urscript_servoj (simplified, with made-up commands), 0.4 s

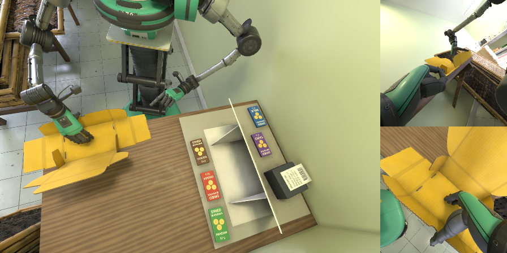R joints 28 36 -32 100 52 -84 0, 441 -166 877, -34 -8 -94, 76 56 -32, 96, tips 15 -14 123, 21 105 124, 5 104 125, -12 107 122, -28 104 102. L joints 12 67 -88 110 -116 -55 149, 261 126 823, 61 -51 -61, -47 39 -79, 0, tips 33 -79 95, 28 -107 124, 5 -40 65, -10 -38 59, -22 -37 55. Torso joints 331. Base. Camera 711 230 1606, -42 7 -91, -9 99 12
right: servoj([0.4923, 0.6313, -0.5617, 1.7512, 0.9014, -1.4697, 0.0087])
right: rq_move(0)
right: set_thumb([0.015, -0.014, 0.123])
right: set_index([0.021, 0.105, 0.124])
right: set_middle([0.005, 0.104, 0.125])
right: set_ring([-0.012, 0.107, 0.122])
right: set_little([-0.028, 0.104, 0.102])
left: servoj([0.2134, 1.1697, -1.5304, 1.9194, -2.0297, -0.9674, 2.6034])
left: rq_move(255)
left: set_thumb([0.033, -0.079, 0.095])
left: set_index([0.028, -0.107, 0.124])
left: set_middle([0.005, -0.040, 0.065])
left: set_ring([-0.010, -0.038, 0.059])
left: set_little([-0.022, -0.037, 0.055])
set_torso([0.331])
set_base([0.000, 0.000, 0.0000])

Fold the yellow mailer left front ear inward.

right: servoj([0.4972, 0.6231, -0.5749, 1.7267, 0.8988, -1.4825, 0.0079])
right: rq_move(29)
right: set_thumb([0.016, -0.007, 0.124])
right: set_index([0.021, 0.106, 0.124])
right: set_middle([0.003, 0.099, 0.127])
right: set_ring([-0.012, 0.106, 0.122])
left: servoj([0.2617, 1.2534, -1.3932, 2.1281, -1.5448, -0.6763, 2.3022])
left: set_thumb([0.033, -0.078, 0.094])
left: set_index([0.029, -0.110, 0.121])
left: set_middle([0.005, -0.041, 0.063])
left: set_ring([-0.010, -0.038, 0.058])
set_base([0.000, 0.000, 0.0001])
